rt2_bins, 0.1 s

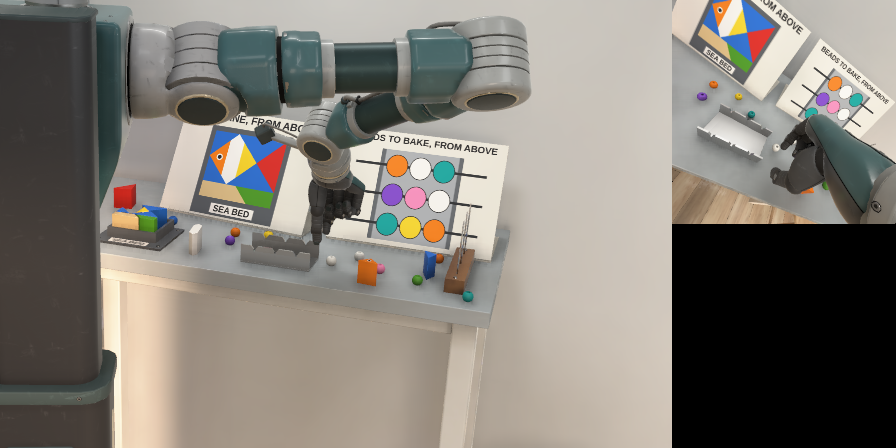R 382 -359 75, 4 7 -100, 91 -41 1, 18, tips 15 24 124, 15 70 125, 6 43 74, -10 41 65, -22 39 59. Base. Camera -1081 -189 606, 94 -12 -33, -11 -99 6

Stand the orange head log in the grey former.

0 120 113 127 125 129 107 207 128 128 128 128 128 128 128 128 128 128 128 128 128 128 128 128 128 128
